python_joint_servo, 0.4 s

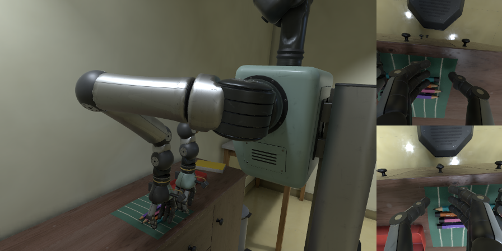R joints 85 22 -113 112 -68 -13 86, 399 -76 838, -1 1 -100, -4 100 1, 36, tips 0 -28 145, 23 26 147, 0 26 147, -23 27 147. L joints 95 17 -125 113 -57 -9 94, 405 76 841, 1 0 -100, -3 100 0, 36, tips 0 28 145, 23 -26 147, 0 -26 147, -23 -26 147. Torso joints 782. Base. Camera -110 682 1359, 55 -81 -21, -82 -57 5
right.servo_j([1.490, 0.380, -1.980, 1.955, -1.181, -0.228, 1.506])
right.gripper.move(0.036)
right.move_thumb(0.000, -0.028, 0.145)
right.move_index(0.023, 0.026, 0.147)
right.move_middle(0.000, 0.026, 0.147)
right.move_ring(-0.023, 0.027, 0.147)
left.servo_j([1.650, 0.302, -2.175, 1.978, -0.999, -0.162, 1.642])
left.gripper.move(0.036)
left.move_thumb(0.000, 0.028, 0.145)
left.move_index(0.023, -0.026, 0.147)
left.move_middle(0.000, -0.026, 0.147)
left.move_ring(-0.023, -0.026, 0.147)
torso.move(0.782)
base.move(0.000, 0.000, 0.000)

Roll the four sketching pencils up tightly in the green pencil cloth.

right.servo_j([1.444, 0.359, -2.003, 1.915, -1.150, -0.265, 1.463])
right.gripper.move(0.037)
right.move_index(0.023, 0.027, 0.147)
left.servo_j([1.596, 0.300, -2.197, 1.959, -0.978, -0.210, 1.642])
left.gripper.move(0.037)
